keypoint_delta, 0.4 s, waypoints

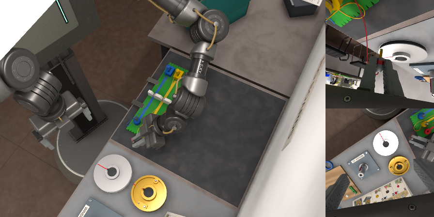R -280 772 322, 0 100 0, 75 0 66, 110. L -145 1079 400, -70 71 -13, 18 0 -98, 13. Base. Camera 1166, -4 90 44, 100 5 0

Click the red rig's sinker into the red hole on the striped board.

R500500500 L550491546503504510507504485
